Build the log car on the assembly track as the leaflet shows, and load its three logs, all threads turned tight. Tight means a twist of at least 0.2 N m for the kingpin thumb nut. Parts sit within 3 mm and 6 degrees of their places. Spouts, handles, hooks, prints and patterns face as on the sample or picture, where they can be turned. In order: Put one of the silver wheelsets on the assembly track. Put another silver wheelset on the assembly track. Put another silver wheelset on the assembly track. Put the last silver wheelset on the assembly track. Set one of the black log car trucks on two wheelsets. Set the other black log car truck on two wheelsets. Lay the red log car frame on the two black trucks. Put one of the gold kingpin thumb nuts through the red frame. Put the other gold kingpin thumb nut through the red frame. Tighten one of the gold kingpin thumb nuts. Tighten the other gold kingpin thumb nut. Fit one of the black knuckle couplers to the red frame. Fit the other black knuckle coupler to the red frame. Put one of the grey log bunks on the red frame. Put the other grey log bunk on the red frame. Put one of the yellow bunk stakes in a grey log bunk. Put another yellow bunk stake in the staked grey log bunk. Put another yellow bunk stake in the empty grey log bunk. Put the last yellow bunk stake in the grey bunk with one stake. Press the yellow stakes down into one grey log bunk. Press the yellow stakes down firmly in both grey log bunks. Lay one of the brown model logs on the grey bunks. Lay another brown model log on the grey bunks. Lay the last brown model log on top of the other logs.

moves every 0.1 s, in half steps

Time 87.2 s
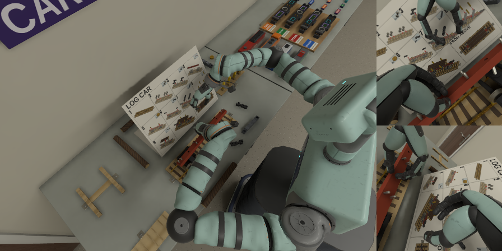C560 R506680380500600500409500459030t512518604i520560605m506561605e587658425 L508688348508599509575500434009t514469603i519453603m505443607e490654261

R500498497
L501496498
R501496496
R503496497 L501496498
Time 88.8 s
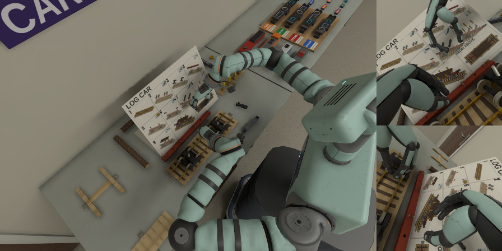C560 R505681380500600500409500459030t512518604i520560605m506561605e586658425 L508689347490595530570528434000t513466605i520454606m505455605e490662255

Lt501492497i499505498m500504498
L498500499t502484493i498508496m499507496
L486506504497498500500t502479490i497510495m499510494
L469514508493496502500t501488496i499506498m499506498
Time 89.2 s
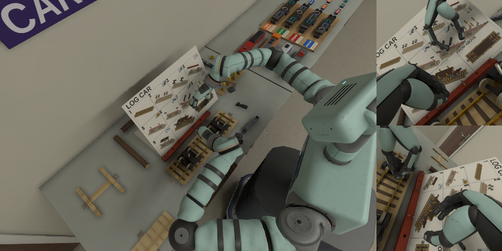C560 R505681379500600500409500459030t512518604i520560605m506561605e586658425 L506690348489595528570527434000t513461603i520457605m506458604e490662255

L453524515489496501500t500498500i500502500m500501500
L441532518487494500500t499500500i500501500
L434538520486494501500t500499499m499500500
L434536520487494503500
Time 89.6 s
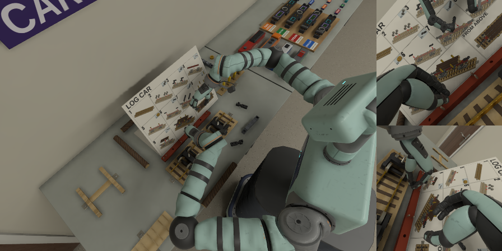C560 R505681380500600500409500459030t512518604i520560605m506561605e586658425 L492698352488598517573520435000t513463604i520456605m505457605e491664257

L443530518487494503500
L458524512490496502500
L478522505i500502499
L494520500
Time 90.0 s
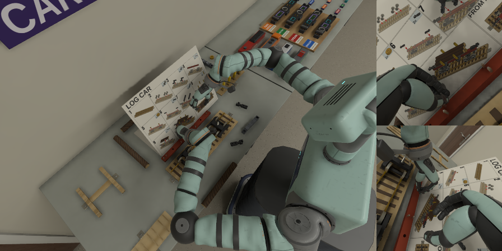C560 R505681380500600500409500459030t512518604i520560605m506561605e586658425 L484704354487598511574517435000t513463604i520456605m504457605e491666260

L501518498
L501516498
L501514498
L500510497m501501499
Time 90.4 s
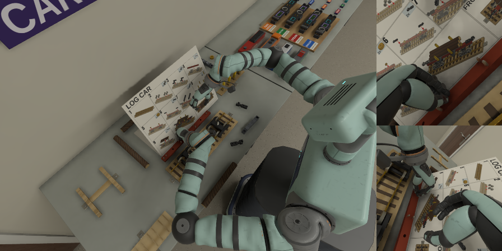C560 R505681380500600500409500459030t512518604i520560605m506561605e587658425 L484708354487598512574518435000t513462603i521456605m504457605e492669260

L498502493t500497499i499502499m501502499
L492502488t501490496i498506498m500505497
L482502477t502483492i497510496m499509495
L473502464t501482492i496511496m499509495e497490466
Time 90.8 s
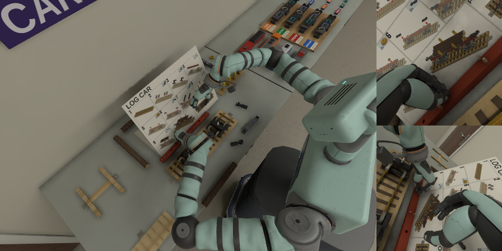C560 R505681380500600500409500459030t512518604i520560605m506561605e586658425 L481708351487598512574518435000t514459602i521457605m505459604e492669257

L463500454
L455500444
L449500439t501484492i498512495
L447500435
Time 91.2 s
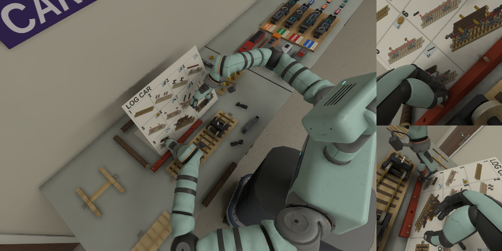C560 R505681380500600500409500459030t512518604i520560605m506561605e586658425 L471708339487598512574518435000t515459603i521456606m506460604e492666245

L446500434
L445500435
L449500439
L454500443i495509496
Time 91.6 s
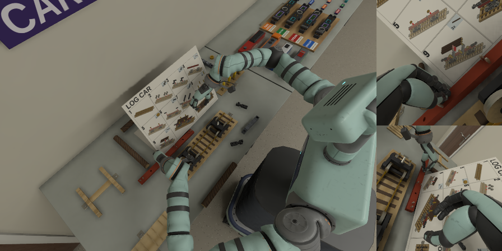C560 R505681379500600500409500459030t512518604i520560605m506561605e586658425 L460708326487598512574518435000t515459603i522457605m506460604e494663233

L459500450
L467500459
L476500469i497511495
L485498480
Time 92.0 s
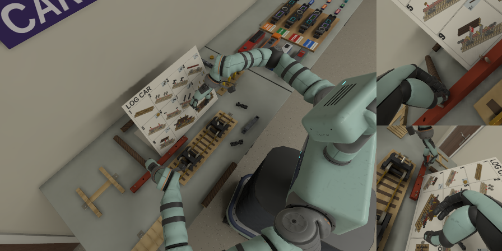C560 R505681379500600500409500459030t512518604i520560605m506561605e586658425 L453708318487598512574518435000t515459603i521457605m506460604e496661226

L493494489
L500486497t500485493i496509496
L506474505t499497497i497502498m499499499e496484507
L512466510498498499500t498515501i499489500m500486501
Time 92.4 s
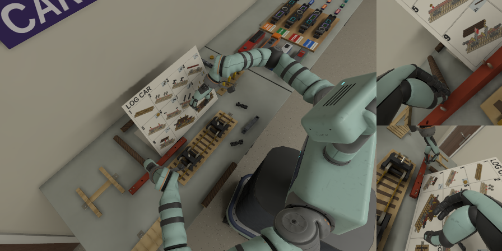C560 R505681379500600500409500459030t512518604i520560605m506561605e586658425 L453706318487598512574518436000t515459603i522457605m506460603e496659226

L517468520491498492500t498525502i499482500m500481502
L521474528488500487500m500484502
L521480528489502485500i499489500m499488501
L518486523491500489500
